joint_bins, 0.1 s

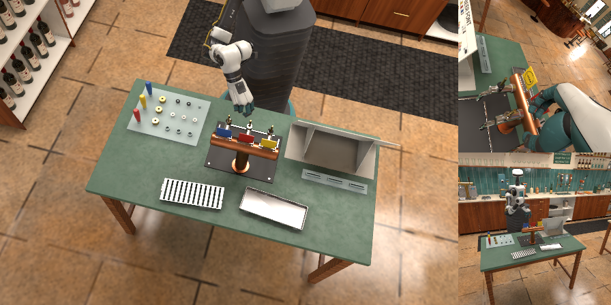R joints 33 32 111 43 -101 1, 519 -336 325, 3 1 -100, 96 27 3, 31, tips 15 24 124, 24 70 125, 6 70 125, -10 40 66, -21 39 60. Torso joints 437. Base. Camera 1274 -680 1552, -42 17 -89, 27 96 6

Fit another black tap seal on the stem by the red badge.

116 152 125 156 147 116 83 128 128 128 128 128 128 128 128 128 128 128 128 128 128 128 128 128 128 128
